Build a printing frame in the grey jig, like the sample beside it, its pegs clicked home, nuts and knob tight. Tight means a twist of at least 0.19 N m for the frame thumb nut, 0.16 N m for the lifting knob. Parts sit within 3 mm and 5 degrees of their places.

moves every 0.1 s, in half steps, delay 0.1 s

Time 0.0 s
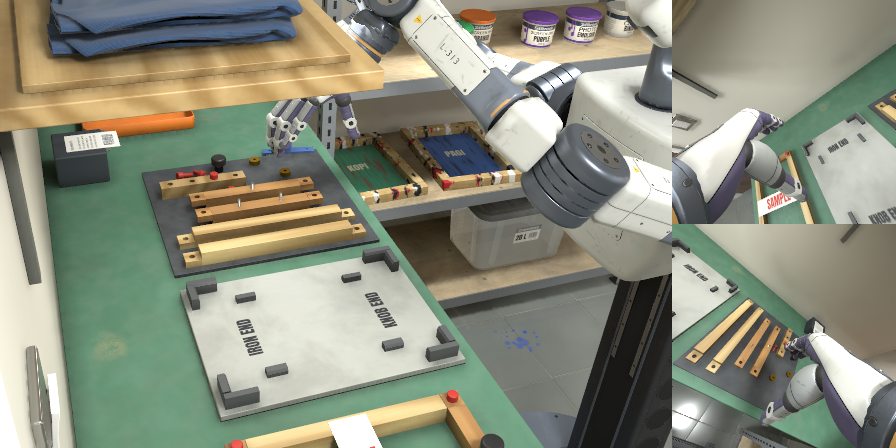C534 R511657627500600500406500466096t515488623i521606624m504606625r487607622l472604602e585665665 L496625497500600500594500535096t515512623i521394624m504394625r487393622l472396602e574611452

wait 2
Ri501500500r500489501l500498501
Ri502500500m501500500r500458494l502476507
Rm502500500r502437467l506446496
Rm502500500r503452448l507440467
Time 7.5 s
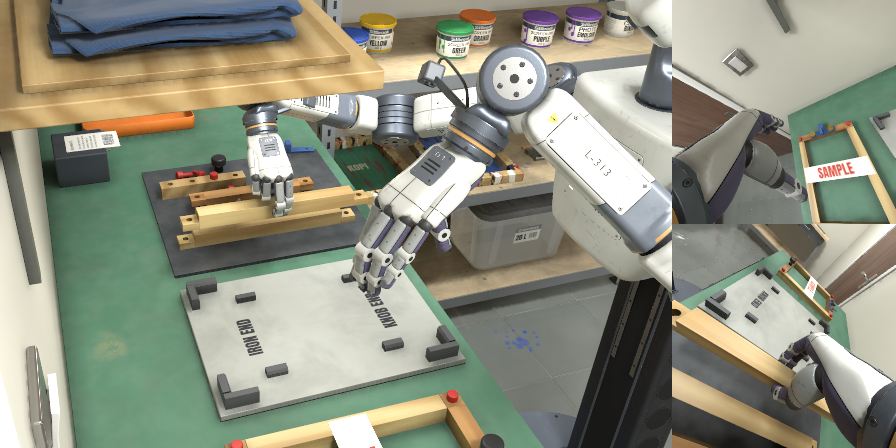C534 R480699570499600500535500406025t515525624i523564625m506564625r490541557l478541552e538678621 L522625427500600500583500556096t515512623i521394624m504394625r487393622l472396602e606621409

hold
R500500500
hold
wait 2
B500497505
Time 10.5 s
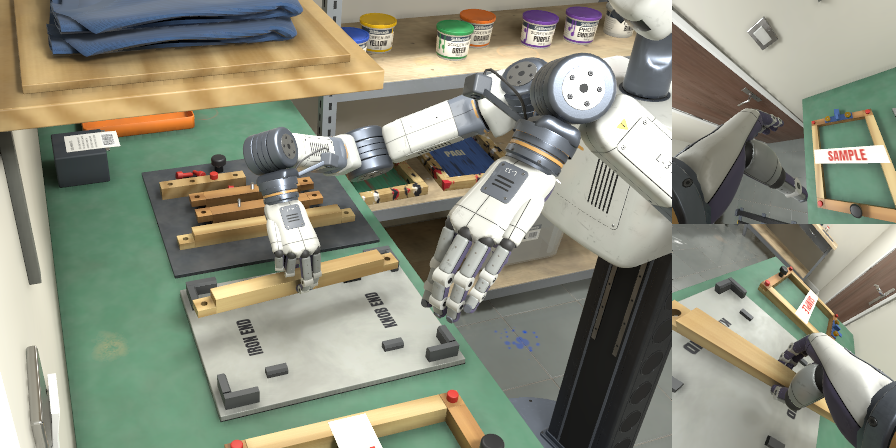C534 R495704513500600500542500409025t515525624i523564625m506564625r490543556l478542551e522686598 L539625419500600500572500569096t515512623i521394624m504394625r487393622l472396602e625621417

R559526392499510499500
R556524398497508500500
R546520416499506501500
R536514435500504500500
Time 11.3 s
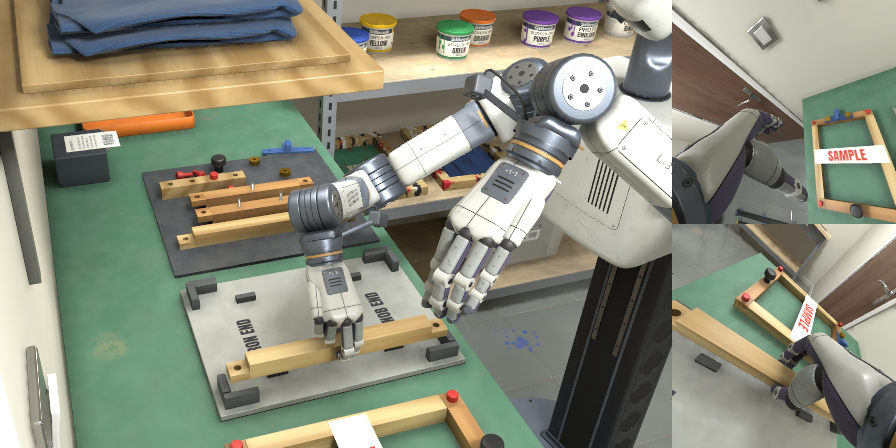C534 R510711485500600500534500406025t515525624i523564625m506564625r490543556l478542551e526691577 L539625419500600500572500569096t515512623i521394624m504394625r487393622l472396602e625621417

hold
R500500500
hold
hold
hold
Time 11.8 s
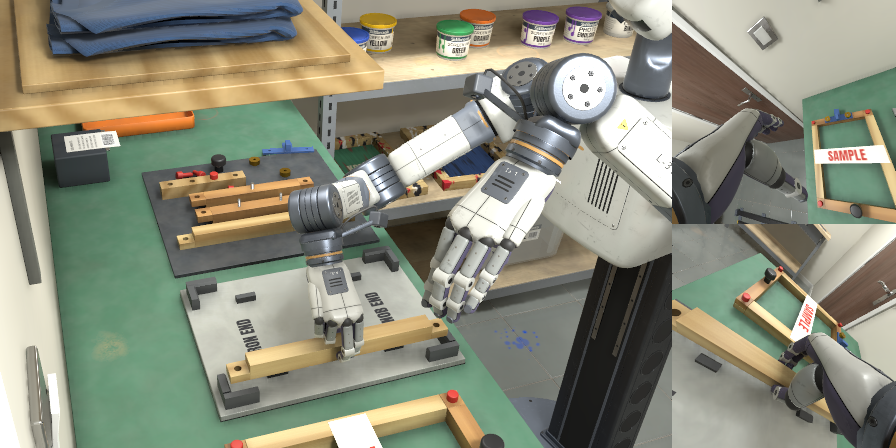C534 R510711485500600500534500406025t515525624i523564625m506564625r490543556l478542551e526691577 L539625419500600500572500569096t515512623i521394624m504394625r487393622l472396602e625621417

R501502499499500499500
R504506499496500499500
R504510499
R501510499
R500512500
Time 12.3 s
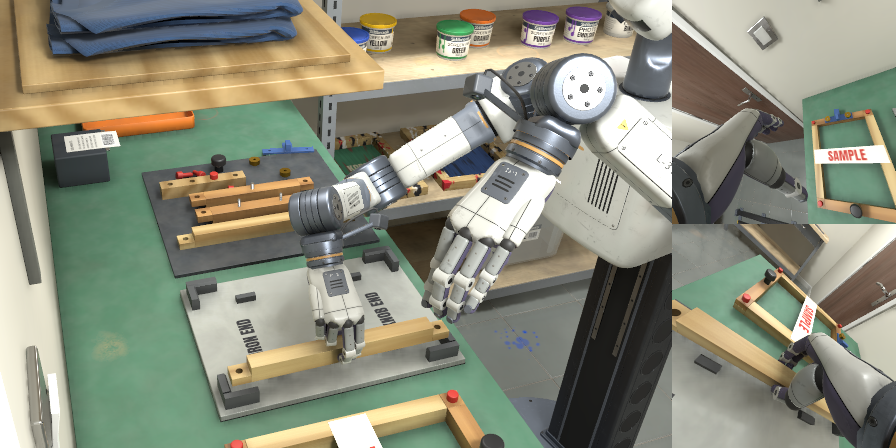C534 R511712485501600498534498406025t515525624i523564625m506564625r490543556l478542551e527693578 L539625419500600500572500569096t515512623i521394624m504394625r487393622l472396602e625621417

R500516500
R500520500
R500520500
R500520500
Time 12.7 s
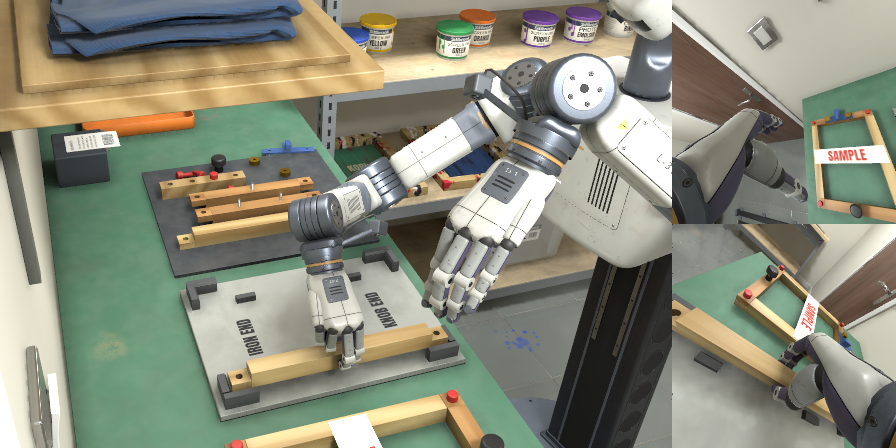C534 R511715484501600498534498406025t515525624i523564625m506564625r490543556l478542551e527694578 L539625419500600500572500569096t515512623i521394624m504394625r487393622l472396602e625621417

R500518500
R500512500
R500508500t501515496i499492498m500492497
Rt500505499i500497499m500497499
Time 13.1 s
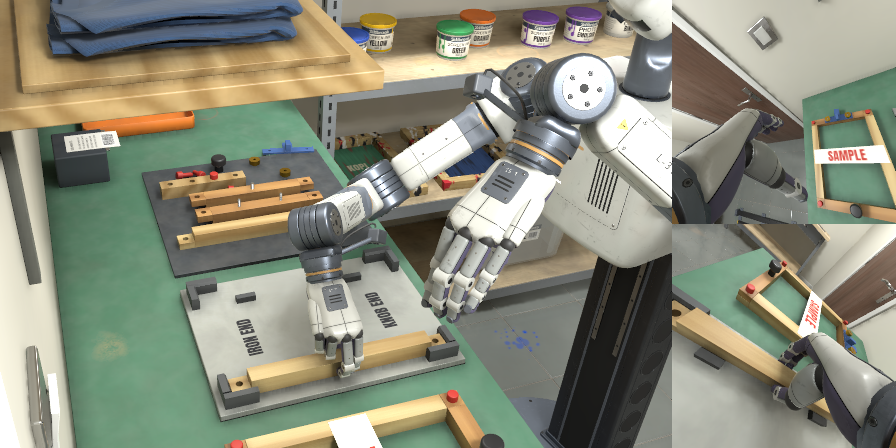C534 R511719484501600498534498406025t515525624i523564625m506564625r490543556l478542551e528695579 L539625419500600500572500569096t515512623i521394624m504394625r487393622l472396602e625621417

Rt500499500i500501500m500501500
Rt500497500i500503500m500503500
R500500500t500496500i500505500m500505500
Rt500494500i500509500m500508500r500498504l500498504
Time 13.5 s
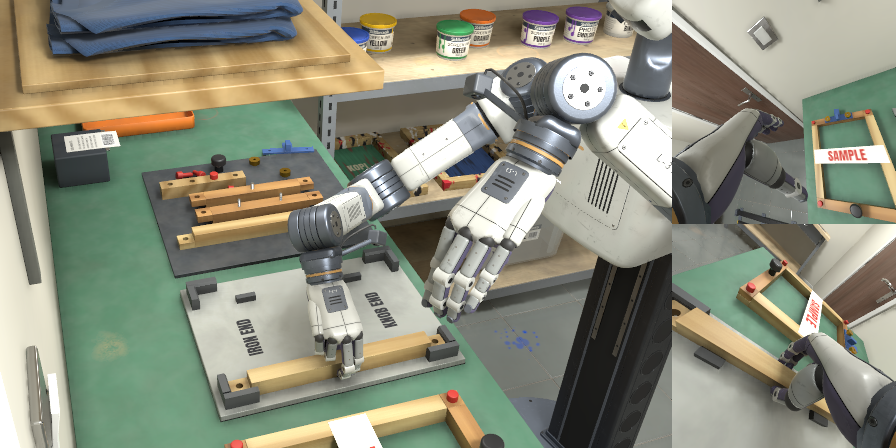C534 R511719484501600498534498406029t515522624i523566626m506566625r490543556l478542551e528695579 L539625419500600500572500569096t515512623i521394624m504394625r487393622l472396602e625621417

Rt500497500i500507500r500499504l500499503
Rt501500500r500498506l501498505
Rr500500504l500500503
Rt500501500r500500503l500500503
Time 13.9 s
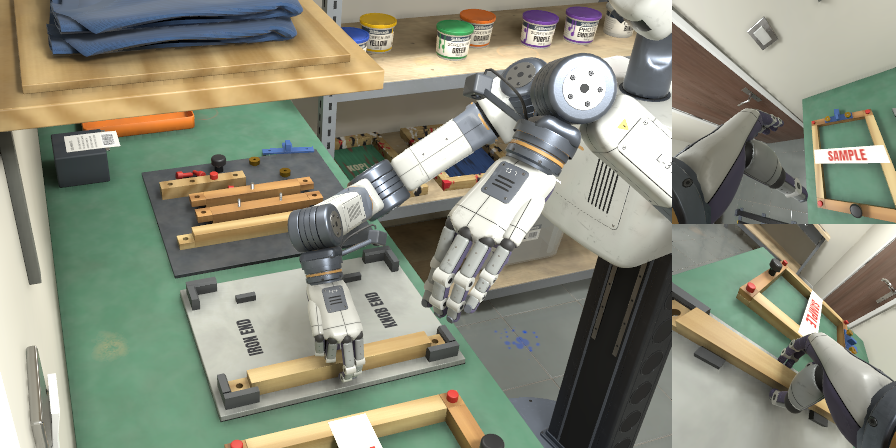C534 R511719484501600498534498406041t515518624i523574626m506574625r490541560l478540555e528695579 L539625419500600500572500569096t515512623i521394624m504394625r487393622l472396602e625621417

Rr500500502l500500502
Rr500500502
Rr500500502l501500501
Rl501500501
R500484503r500499501
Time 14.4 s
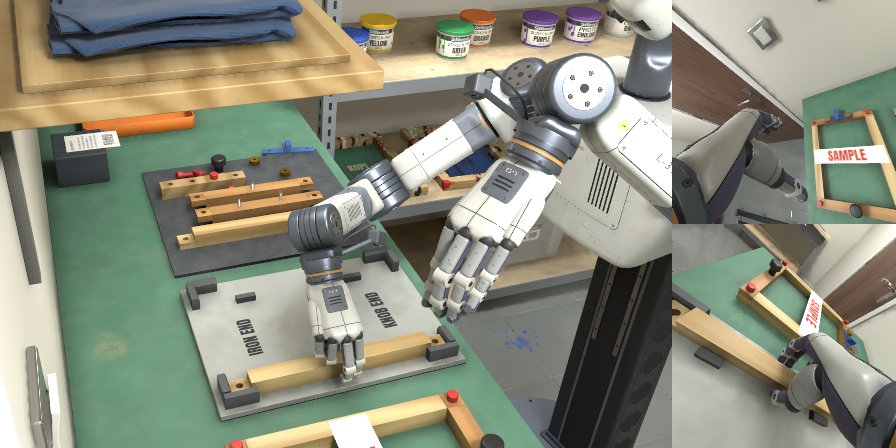C534 R511719484501600498534498406040t515519624i523574626m506574625r490541565l479540558e528695579 L539625419500600500572500569096t515512623i521394624m504394625r487393622l472396602e625621417

R499454504r500499501l500499501
R490438527t500503500i500498500m500499500
R476448567t501509499i500495499m500496499r500500498l500500499
R462470603t500504500i500498500m500498500r500500499l501500500
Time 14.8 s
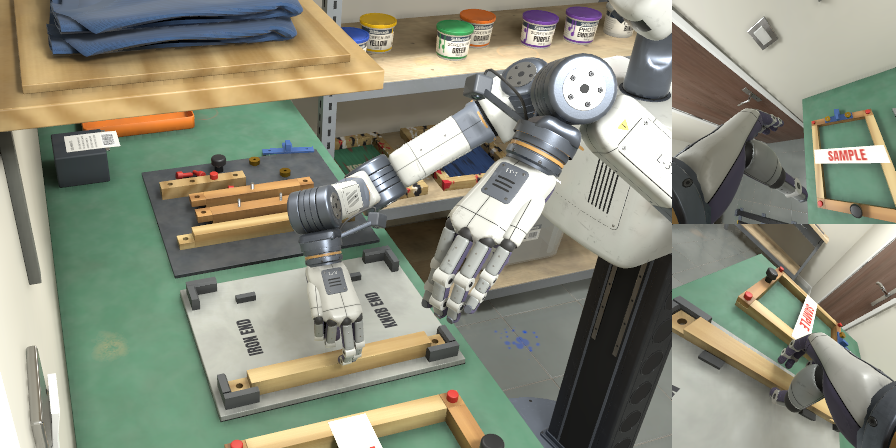C534 R510711488500600498534498406038t515521624i523573625m506574625r490540566l479539559e526693579 L540625419500600500572500569096t515512623i521394624m504394625r487393622l472396602e625621417

R458488619t500498500i500501500m500501500r500500501l500500501
R457498623501500499500l500500501
R458502622r500500501
R457502620
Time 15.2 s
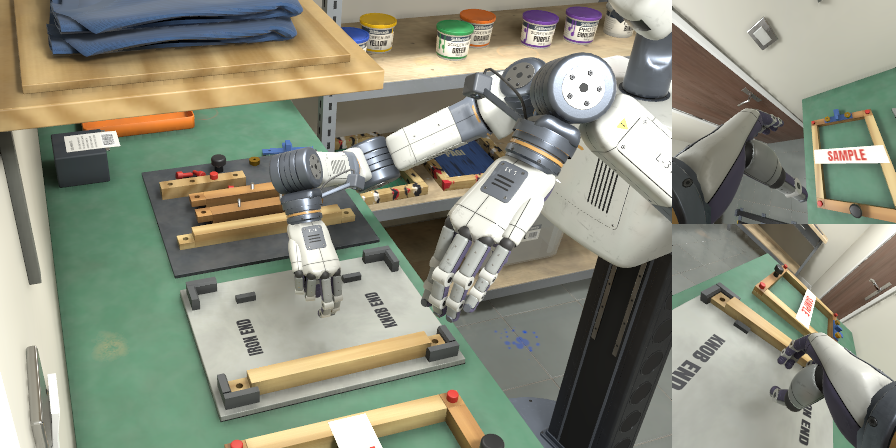C534 R501708512501600498534498406037t515521624i523573625m506573625r490540566l479539560e525692597 L539625419500600500572500569096t515512623i521394624m504394625r487393622l472396602e625621417

R457500620
R455500622
R457500620503500500500
R457500620
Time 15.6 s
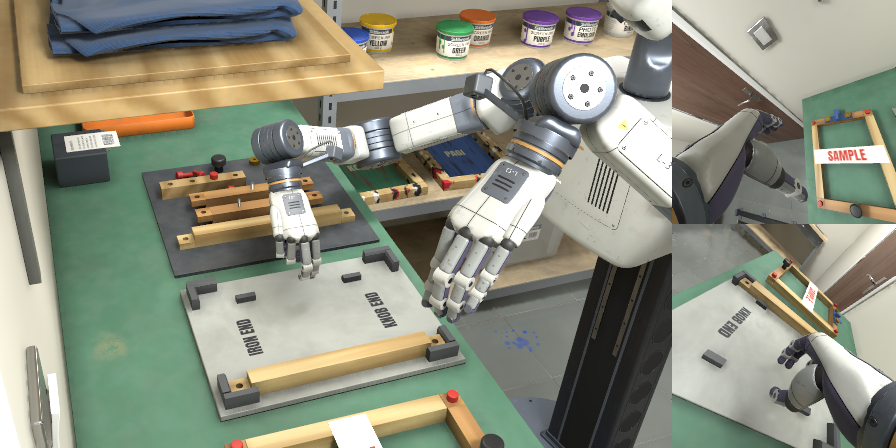C534 R492708537501600498534498406038t515521624i523573625m506574625r490540566l479539560e528689615 L539625419500600500572500569096t515512623i521394624m504394625r487393622l472396602e625621416

R455500622
R458502622
R457500623
R458500616e513466549
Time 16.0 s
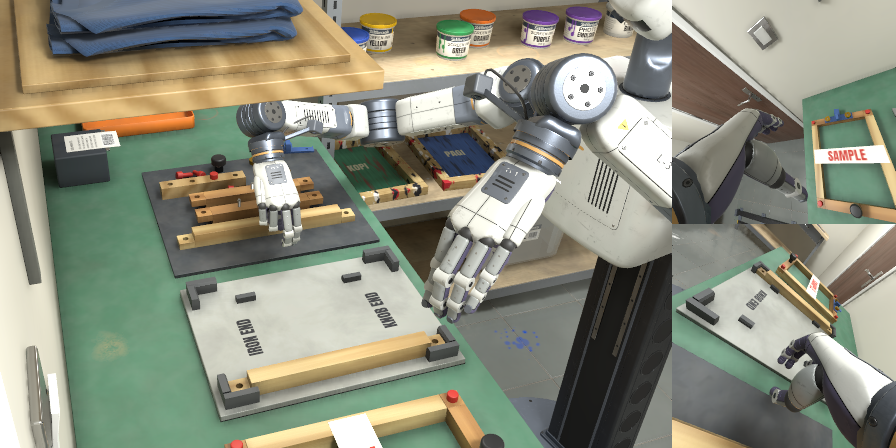C534 R483708562501600499534499406038t515521624i523573625m506574625r490540566l479539560e531684629 L539625419500600500572500569096t515512623i521394624m504394625r487393622l472396602e625621416

R459500612501500501500
R469506588
R480518554
R492524525
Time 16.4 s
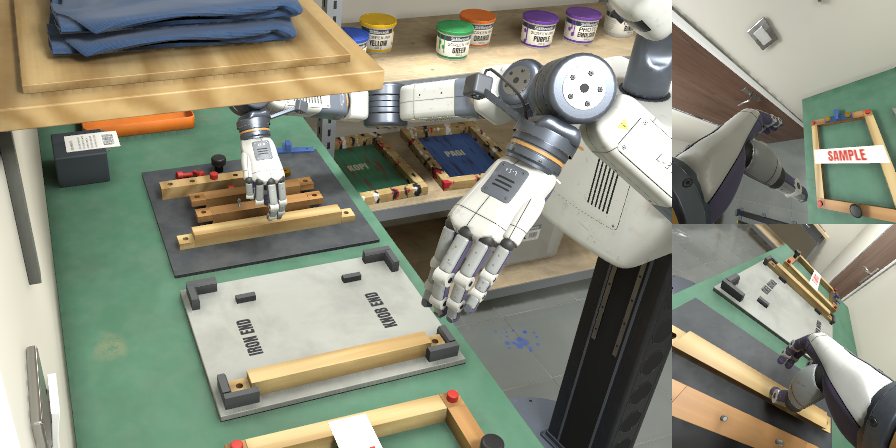C534 R475709582500600499534499406038t515521624i523573625m506574625r490540566l479539560e534678638 L539625419500600500572500569096t515512623i521394624m504394625r487393622l472396602e625621417

R496516510
hold
hold
hold
hold
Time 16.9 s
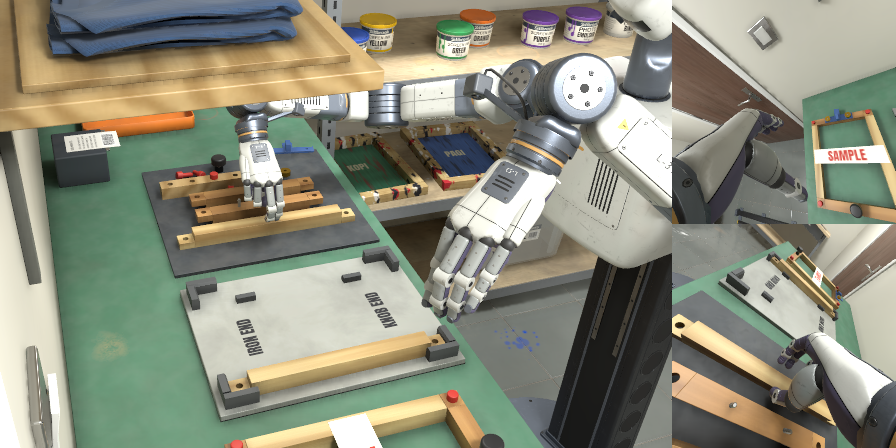C534 R474712584500600500534500406038t515521624i523573625m506574625r490540566l479539560e534679639 L540625419500600500572500569096t515512623i521394624m504394625r487393622l472396602e625621417

R500518500
R500536500503500500500
R501546499t500505500i500498500m500498500r500500499l500500499
R500540497t500502500m500497500r500500499l501500500
R500524500t500507499i500496499m500497499l500500499
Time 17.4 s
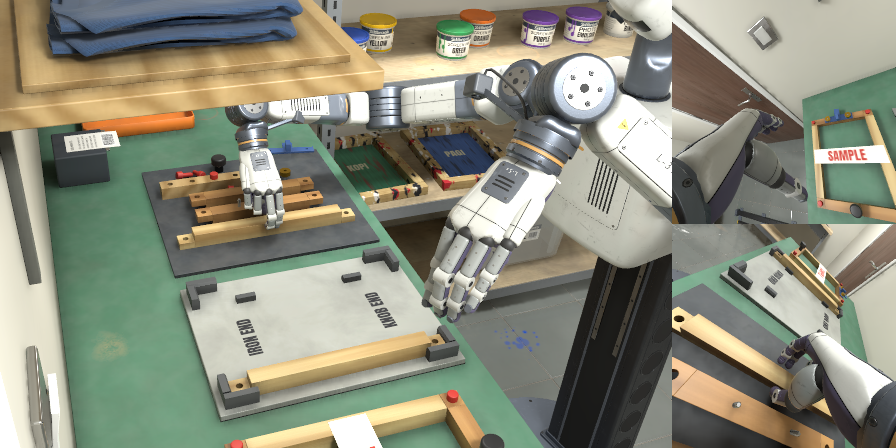C534 R474717584500600501534501406036t515522624i523573625m506573625r490540566l479539559e535680638 L539625419500600500572500569096t515512623i521394624m504394625r487393622l472396602e625621417

Rt500499500i501500500m500501500r500500501l500500501
Rt500507499i500497500m500498500r500500499l500500499
R500500500t501511498i499495499m500495499r500500497l501500497
Rt501516496i499492498m500492498
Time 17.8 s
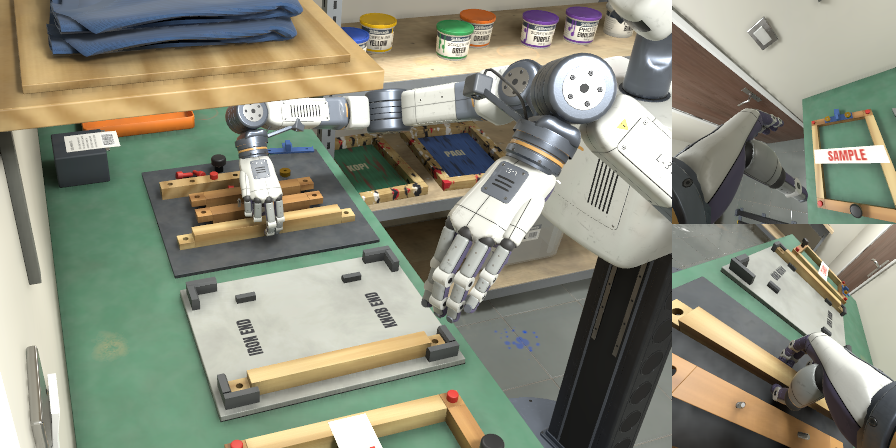C534 R474720584500600501534501406030t515525624i524570625m506571625r490540566l479539559e535681638 L539625419500600500572500569096t515512623i521394624m504394625r487393622l472396602e625621417

Rt502517495i499491498m500492497r500500497
Rt502518495i499490498m500491498r500500497l500500498
Rl500500498
Ri499490498r500500497l500501498
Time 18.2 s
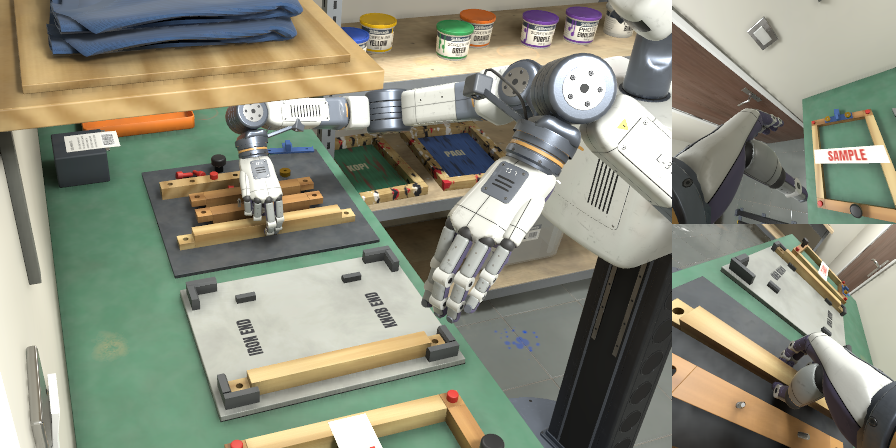C534 R474720584500600501534501406025t515529623i523568625m506569625r490540561l479539555e535681638 L539625419500600500572500569096t515512623i521394624m504394625r487393622l472396602e625621417

Rm500491497l501501498
Rr500501497l500501498
R501482496
R504450490
R513434462r499501499l500501499
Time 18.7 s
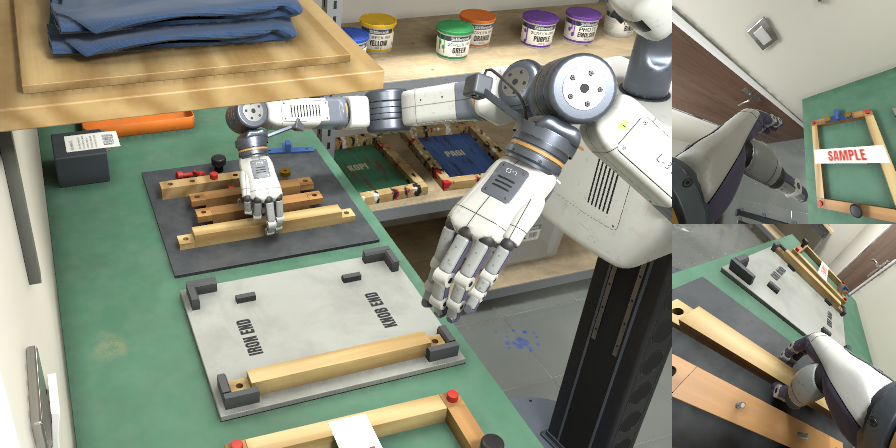C534 R475720584500600501534501406025t515528624i523568625m506568625r490541558l479540552e535681638 L539625419500600500572500569096t515512623i521394624m504394625r487393622l472396602e625621417

R528448421
R541472385
R545488373r500501499l500501499
R545496375
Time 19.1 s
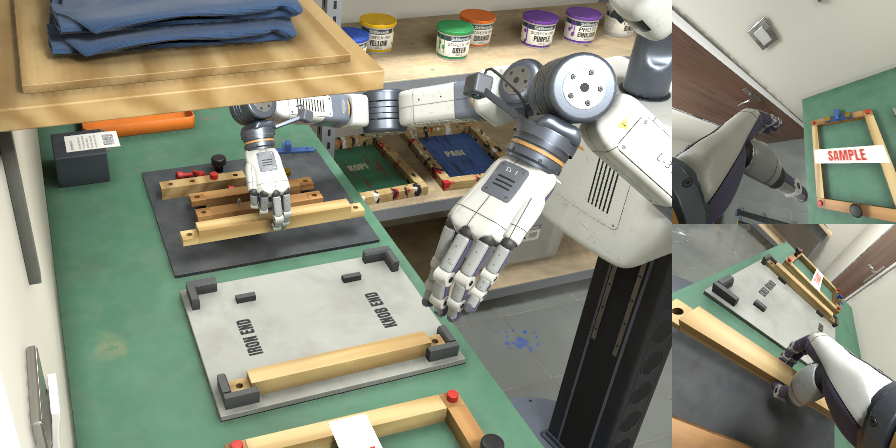C534 R480710570500600501534501406025t515528624i523568625m506568625r490541557l478541552e533681634 L540625419500600500572500569096t515512623i521394624m504394625r487393622l472396602e625621417

R543500382
R535502405
R525508432
R513508462
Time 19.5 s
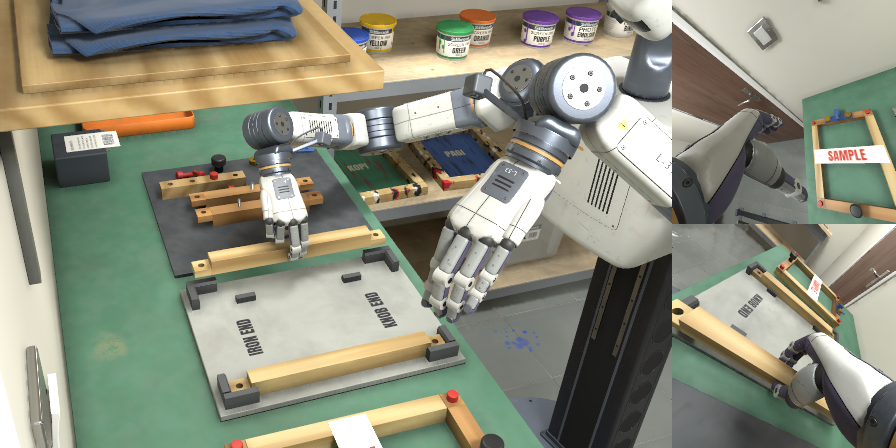C534 R488709547500600501534501406025t515528624i523568625m506568625r490542556l478542551e529687623 L539625419500600500572500569096t515512623i521394624m504394625r487393622l472396602e625621417

R506506483
hold
hold
hold
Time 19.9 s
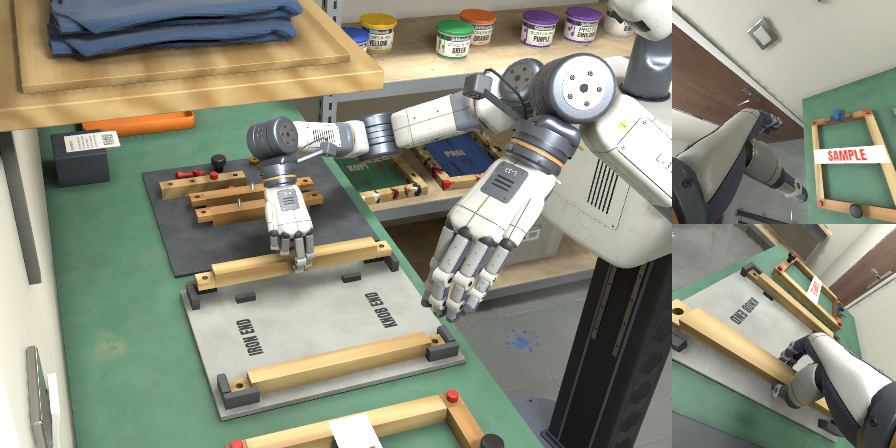C534 R490711542500600501534501406025t515528624i523568625m506568625r490542556l478542551e529688620 L539625419500600500572500569096t515512623i521394624m504394625r487393622l472396602e625621417

R500500500
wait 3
R500502503497498500500
R500506503
R500508503
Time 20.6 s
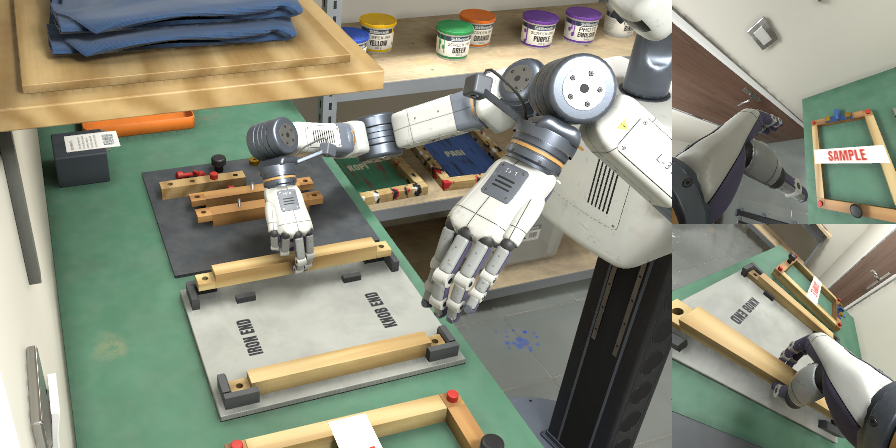C534 R490711542500600500535500406025t515528624i523568625m506568625r490542556l478542551e529688620 L539625419500600500572500569096t515512623i521394624m504394625r487393622l472396602e625621417

R500508500
R500512500
R500516500
R500520500
